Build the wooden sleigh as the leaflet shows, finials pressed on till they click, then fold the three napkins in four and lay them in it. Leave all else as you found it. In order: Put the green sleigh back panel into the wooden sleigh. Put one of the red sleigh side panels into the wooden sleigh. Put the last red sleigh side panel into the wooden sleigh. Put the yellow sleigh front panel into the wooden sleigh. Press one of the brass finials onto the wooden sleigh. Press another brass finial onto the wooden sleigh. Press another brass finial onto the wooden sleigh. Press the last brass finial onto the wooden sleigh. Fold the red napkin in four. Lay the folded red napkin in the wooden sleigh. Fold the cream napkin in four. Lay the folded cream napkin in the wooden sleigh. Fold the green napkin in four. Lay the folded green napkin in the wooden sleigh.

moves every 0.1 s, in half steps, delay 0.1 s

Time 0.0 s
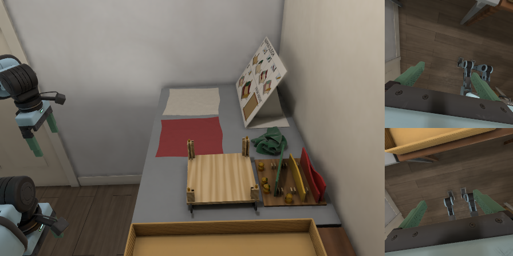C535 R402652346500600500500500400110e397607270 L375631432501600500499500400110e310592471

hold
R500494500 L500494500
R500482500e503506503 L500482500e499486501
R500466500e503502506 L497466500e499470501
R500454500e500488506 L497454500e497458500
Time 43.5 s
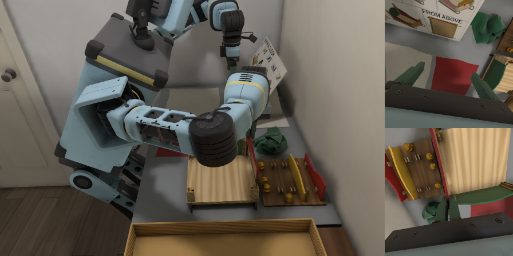C535 R535650448500600500400500500005e502596378 L528629523500600500499500400110e503579596

R500510500
R500512500
R500512500
R500512500
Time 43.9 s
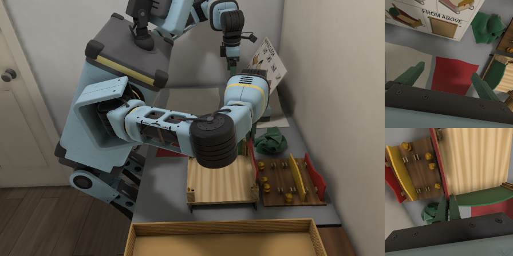C535 R535653448500600500400500500005e502597378 L529629523500600500499500400110e503579596

R500510500
R500510500
R500512500
R500512500
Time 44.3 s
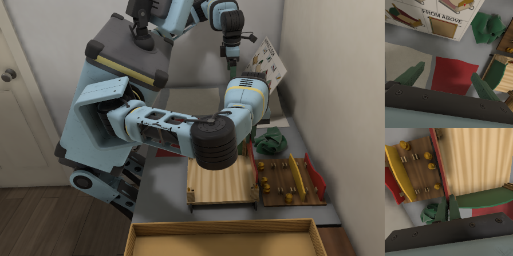C535 R535655448500600500400500500005e502598378 L528629524500600500499500400110e503579596

R500512500
R500510500
R500510500
R500510500
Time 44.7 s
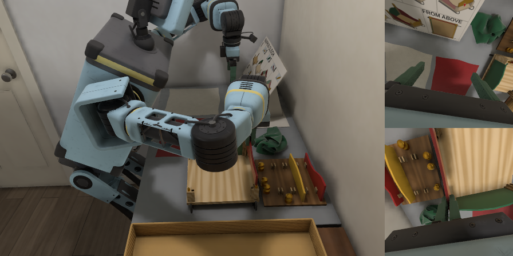C535 R535657448500600500400500500005e502599378 L528629524500600500499500400110e503579596

R500512500
R500512500
R500512500
R500512500
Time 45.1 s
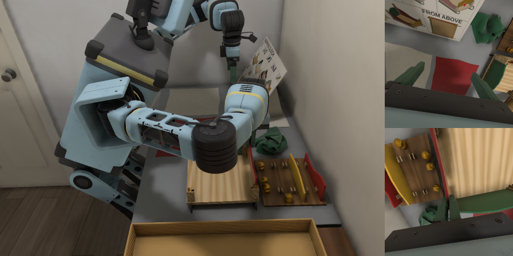C535 R535660448500600500400500500005e502601378 L528629523500600500499500400110e503579596

R500510500
R500510500
R500512500
R500512500
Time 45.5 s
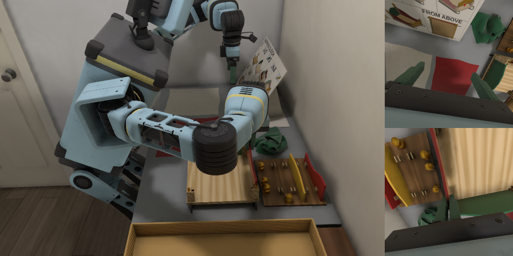C535 R535662448500600500400500500005e503602378 L528629524500600500499500400110e503579596

R500510500
R500510500
R500512500
R500512500
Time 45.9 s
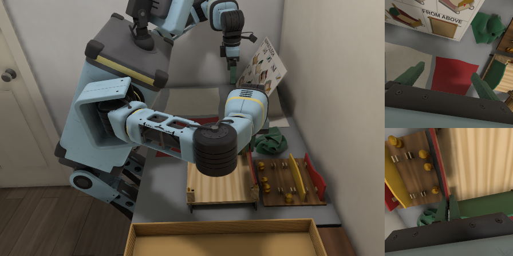C535 R535665448500600500400500500005e503603378 L528629524500600500499500400110e503579596

R500512500
R501512499
R501510499
R500510500
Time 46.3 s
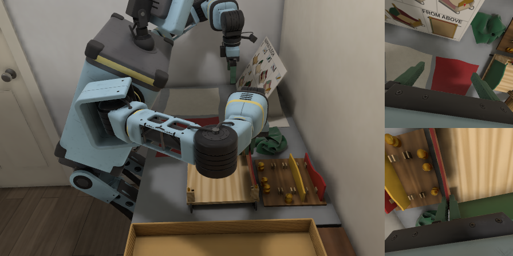C535 R535667448500600500400500500005e503604378 L528629523500600500499500400110e503579596

R500510500
R500500500
hold
hold
hold
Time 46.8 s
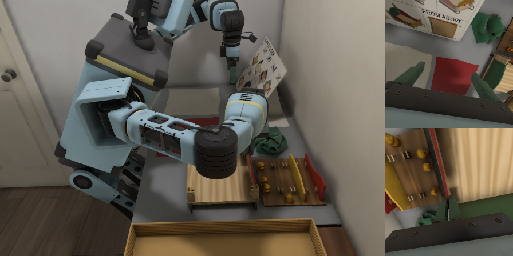C535 R535668448500600500400500500005e503605378 L528629524500600500499500400110e503579596

hold
hold
R500500500500500500525
hold
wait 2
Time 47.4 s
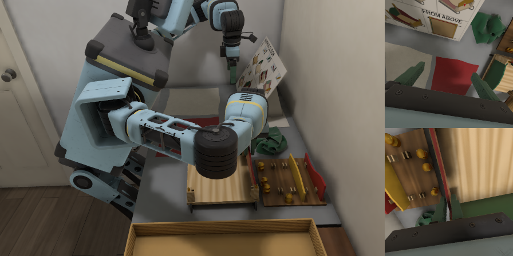C535 R535668448500600500400500500027e503605378 L529629524500600500499500400110e503579596

hold
R500488500
R500472500
R503448500500502500500
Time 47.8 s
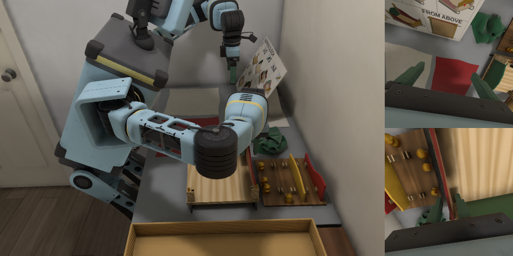C535 R535666448500600500400500500030e503603378 L529629523500600500499500400110e503579596

R503430500500504500500
R507442496500516500500
R511470491500530500500
R514488488500538500500
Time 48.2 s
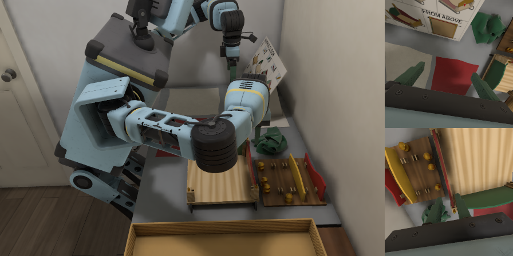C535 R536654447500600500400500508030e502599377 L528629524500600500499500400110e503579596

R514494488499538499500
R514496488499538499500e499490499
R514498488500538500500
R515498487500540500500
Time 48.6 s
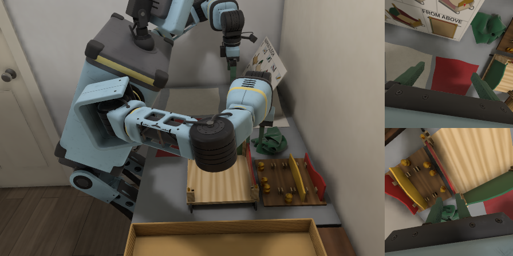C535 R539653445501600500407501536030e501597377 L528629524500600500499500400110e503578596

R514498488500538500500
R515496490500538500500
R515496490500538500500
R514496488500538500500
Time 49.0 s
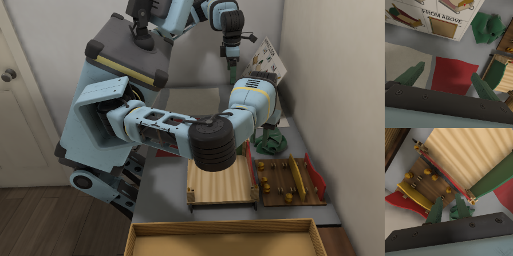C535 R542652442500600500421500562030e501597377 L529629523500600500499500400110e503579596

R514496488500538500500
R514496488500538500500
R514496488500538500500e499492501
R514496488499538499500e500488503
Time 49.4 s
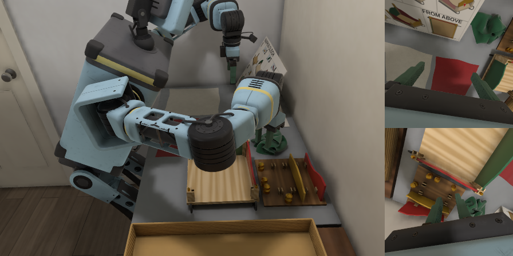C535 R545651440500600500442500581030e501597376 L529629523500600500499500400110e503578596

R514496488499538499500
R514498488500538500500
R515498487500540500500
R515498487500538500500
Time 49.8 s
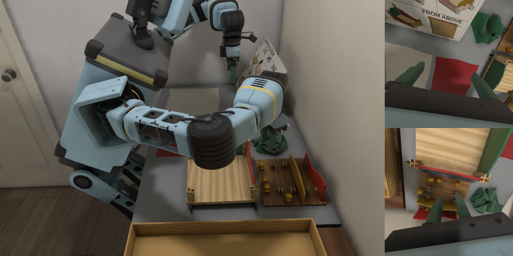C535 R548651437500600500467500595030e501596376 L529629524500600500499500400110e503578596

R514498488500538500503
R514500488500538500500
R517500488500538500500
R518502487499538499500
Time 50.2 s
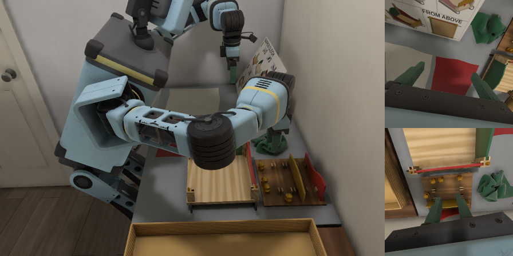C535 R551650435500600500496500600033e501596376 L528629524500600500499500400110e503578596

R517502486499538499503
R515502487500538500500
R515500487500538500500e501492504
R517502488500538500500
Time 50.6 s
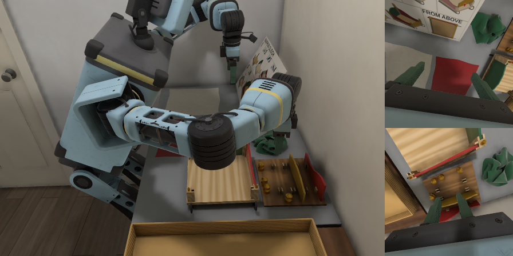C535 R555651432500600500524500597036e501596377 L528629523500600500499500400110e503579596

R517500488500538500503
R515500487500538500500
R517502486500540500500
R517502486499540499500
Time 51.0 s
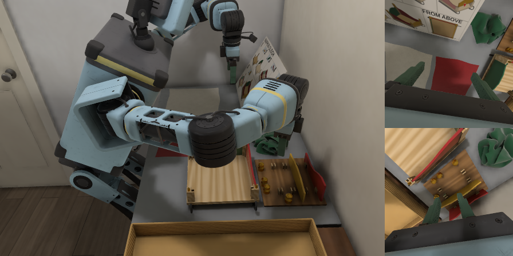C535 R559651429500600500551500586039e501596377 L529629524500600500499500400110e503579596

R515502487499538499504
R515500487500538500500
R518502487500538500500
R518502487500538500500
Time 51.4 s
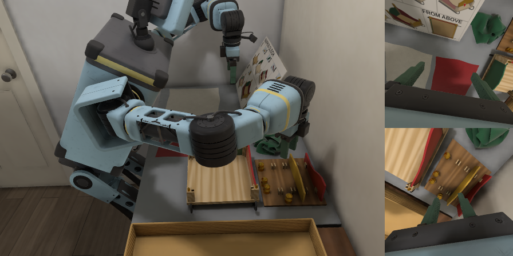C535 R562651426500600500574500568043e502596378 L528629524500600500499500400110e503579596

R515502487500538500503
R517502486500538497500
R520506486500538497500
R525510486500538497500e504500507
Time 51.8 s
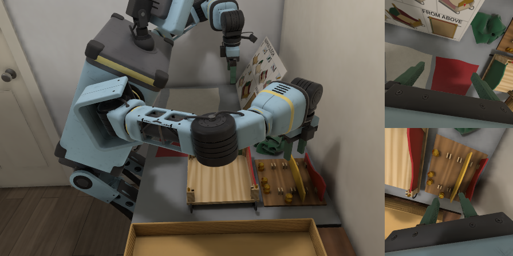C535 R566651423501600500590499544046e503596379 L528629524500600500499500400110e503579596

R528512485501538496500e506496508
R529512484501538493500e506500506
R531514483501538493500
R534524483500534494500
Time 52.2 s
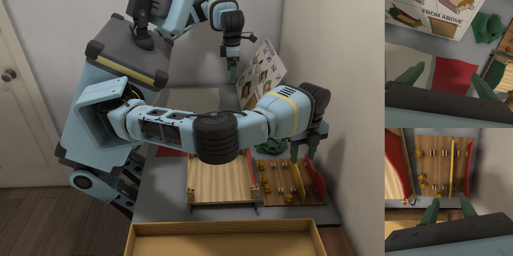C535 R572654420504600500599496517046e504597380 L529629524500600500499500400110e503578596

R535534481500528494500
R531536485501518496500
R522532488500508497500
R511520494
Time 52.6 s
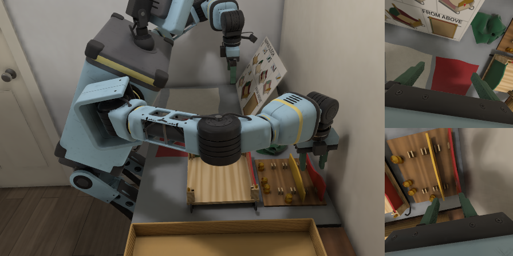C535 R579661417507600500600493499046e506600383 L529629524500600500499500400110e503579596

R503508500500500500500
hold
R500500500
hold
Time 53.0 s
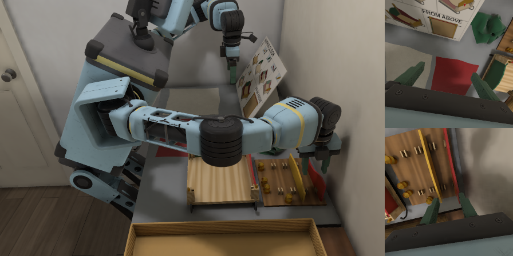C535 R580663416507600500600493498046e506601383 L529629523500600500499500400110e503579596

R501502499
R503504497
R504506496
R506506494
R506508494
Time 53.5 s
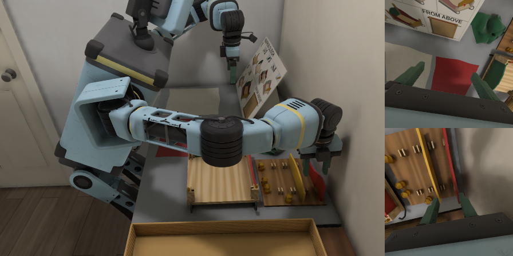C535 R581664415507600500600493498046e507602384 L529629523500600500499500400110e503579596

R506508494
R504506496
R504506496500498500500
R504508496
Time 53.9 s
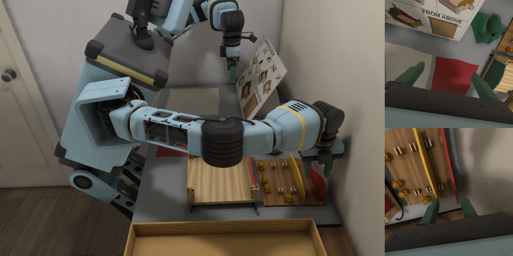C535 R582665414507600500600493499046e507603384 L528629524500600500499500400110e503579596

R503510497
R501512499
R500512500
R500510500
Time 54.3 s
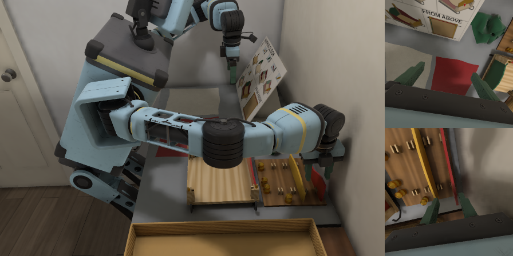C535 R582668414507600500600493499046e507604384 L529629523500600500499500400110e503579596

R500510500
R500510500
R500510500
R500510500
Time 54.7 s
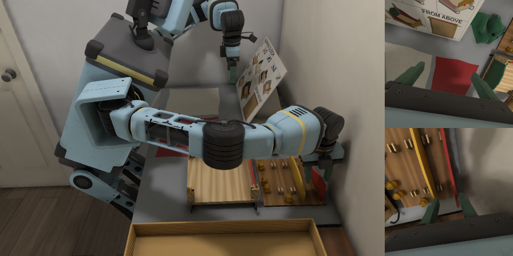C535 R582670414507600500600493499046e507605385 L529629523500600500499500400110e503579596

R500510500
R500510500
R500510500
hold
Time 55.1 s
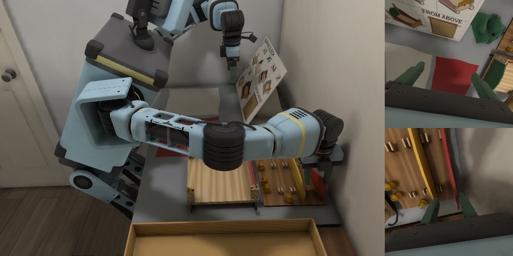C535 R582672414507600500600493499046e507606385 L529629523500600500499500400110e503579596

hold
hold
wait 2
R497500500500500500496
hold
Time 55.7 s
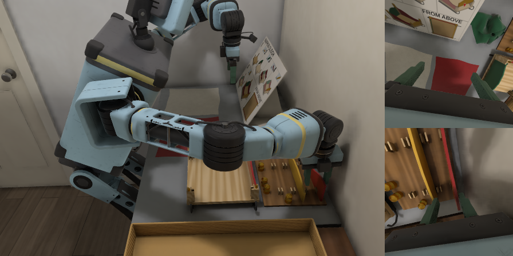C535 R582672414507600500600493499046e507606384 L529629524500600500499500400110e503579596

R497500500500500500493
R496500499
R494500500
R494500500
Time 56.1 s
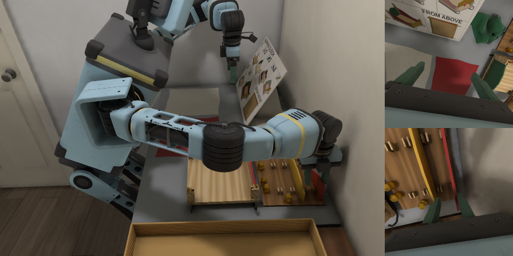C535 R581672414507600500600493499039e507606384 L529629524500600500499500400110e503579596

R494500500
R494502500
R494502500
R494500500
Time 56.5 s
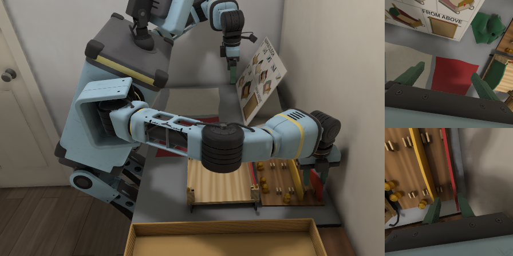C535 R580672414507600500600493499039e506606383 L529629524500600500499500400110e503579596

R494500500
R494500500
R493500502
R494500500
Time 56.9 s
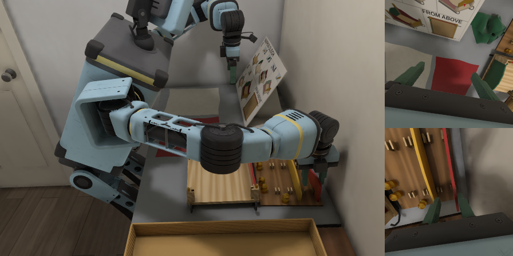C535 R579672414507600500600493499039e506606382 L529629523500600500499500400110e503579596

R494500500
R494500500
R494500500
hold
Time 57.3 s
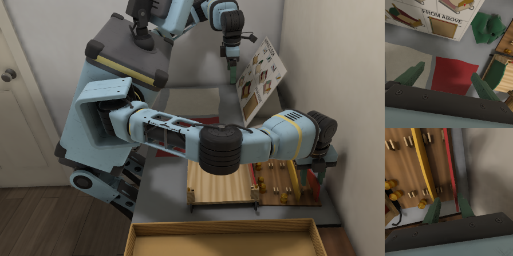C535 R578672414507600500600493499039e505605381 L529629523500600500499500400110e503579596

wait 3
R497500500
hold
R497500500
R494500500
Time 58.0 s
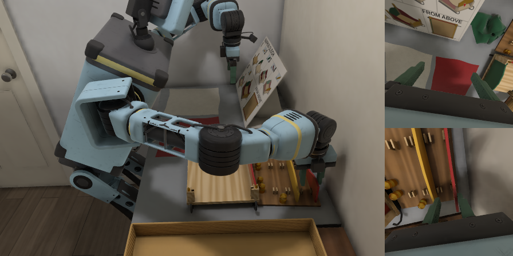C535 R578672414507600500600493499039e505605381 L529629523500600500499500400110e503579596

hold
R496500501
R497500500
R497500500
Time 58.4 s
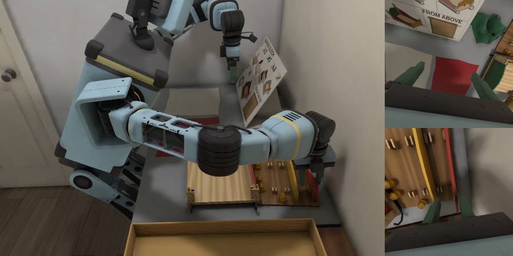C535 R577672414507600500600493499039e504605380 L529629523500600500499500400110e503579596

hold
hold
R500500500500500500497
R500502500500500500497
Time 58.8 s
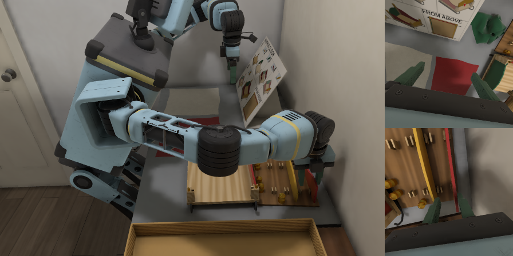C535 R577672414507600500600493499037e504605380 L529629524500600500499500400110e503579596

R500502500
R506502500
R508504500500500500496
R508504500
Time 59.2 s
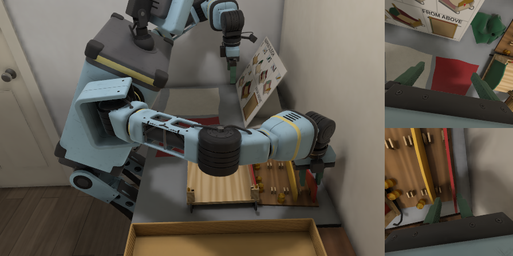C535 R578673414507600500600493499032e505606381 L528629523500600500499500400110e503579596

R508504500500502500494
R510504501500504500500
R508506500500506503494
R508506500500508503500
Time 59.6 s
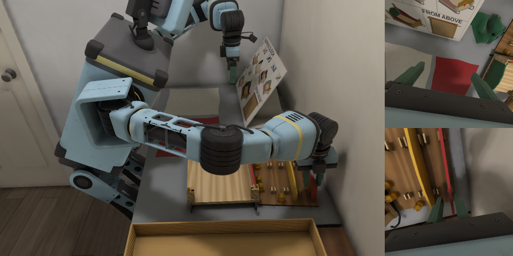C535 R580674414506600500600494496020e506607383 L528629524500600500499500400110e503579596

R507506501500508503500
R506506500499508501500
R504504499
R501502499500502500500
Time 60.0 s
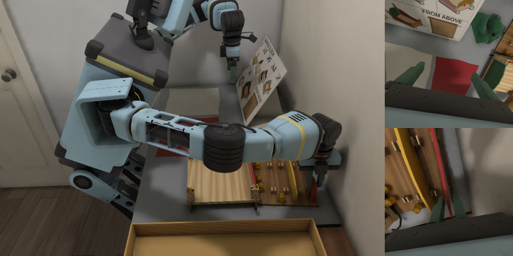C535 R581675414505600499599495491020e508607385 L529629524500600500499500400110e503579596

R500500500500500500497
hold
R500500500500500500500
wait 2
R499500501500500500495
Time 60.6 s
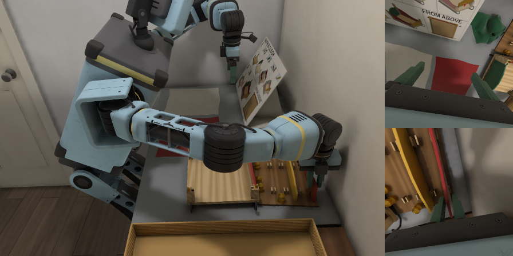C535 R581675414505600499599495491017e508607385 L529629523500600500499500400110e503579596

R497500500
hold
hold
R500500500500500500488
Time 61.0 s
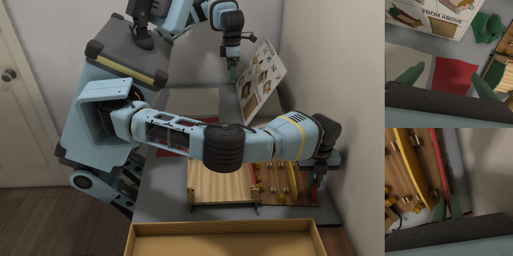C535 R581675414505600499599495491012e507607385 L528629523500600500499500400110e503579596

hold
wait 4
R500498500
R500496500
R500492500
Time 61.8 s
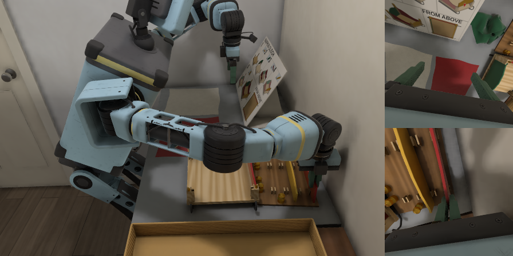C535 R581675414505600499599495491005e508607385 L529629523500600500499500400110e503579596

R499488501
R499486501
R500488500
R499486499
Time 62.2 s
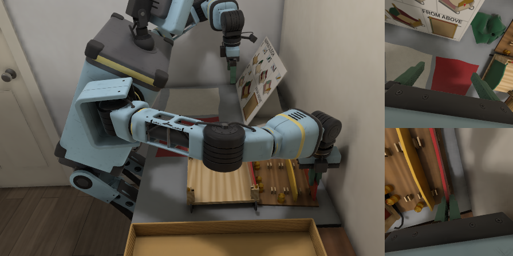C535 R580672414505600499599495491005e507606384 L529629523500600500499500400110e503579596

R499486499
R500486500
R500488500
R499488501
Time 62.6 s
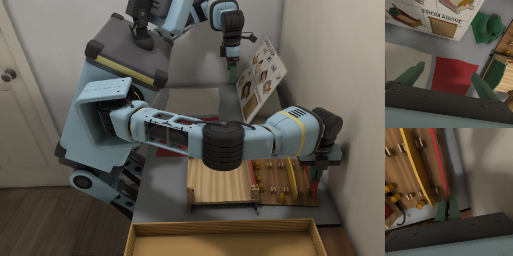C535 R580669414505600499599495491005e507605384 L528629523500600500499500400110e503579596

R499490501
R500492500
R500494500
R500496500
